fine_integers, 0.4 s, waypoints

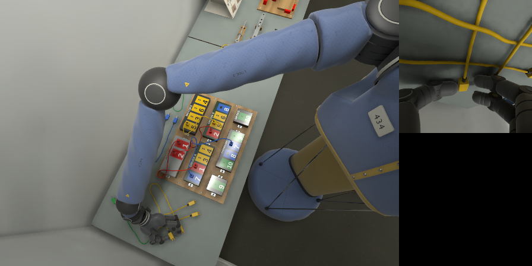R 814 4 861, -30 55 -78, -95 -24 20, 24, tips 0 -24 159, 15 22 160, -15 23 160. Base. Camera 607 -16 2005, -8 -31 -95, -92 38 -5
81376,383,86073,-21171,17685,9014,2411,0,-2408,15868,1517,2238,15950,-1517,2268,16025,0,0,0

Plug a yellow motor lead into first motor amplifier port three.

81390,152,85735,-21159,17685,9007,2443,0,-2361,15850,1517,2284,16020,-1517,2200,16011,8,-1,1
